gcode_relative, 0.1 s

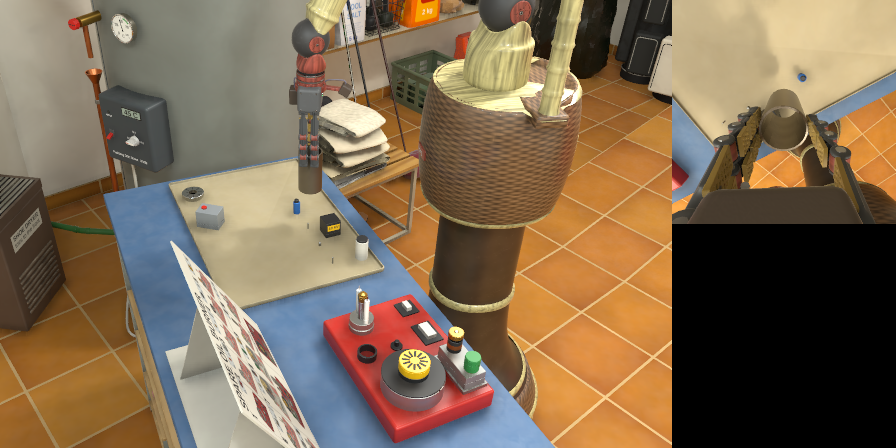R 507 94 210, 0 -1 -100, -21 -98 1, 56. Base. Camera 685 1513 997, -14 -81 -57, -99 15 2

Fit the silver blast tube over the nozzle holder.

G91 G1 X-3.1 Y22.5 Z5.0 A0.0 B0.0 C0.0 S46.1
